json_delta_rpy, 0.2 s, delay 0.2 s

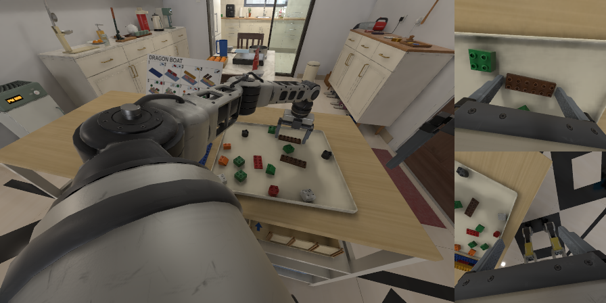R 402 27 263, 0 0 -100, 0 -100 0, 110. L 576 402 18, 0 0 -100, 65 -76 0, 106. Base. Head 62 44. Camera 79 72 448, 34 63 -70, 88 -47 0

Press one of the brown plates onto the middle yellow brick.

{"left": {"position": {"x": 0.0, "y": 0.0, "z": 0.9}, "rotation": {"roll": -0.2, "pitch": -0.5, "yaw": 0.5}, "grip": 0.60}}
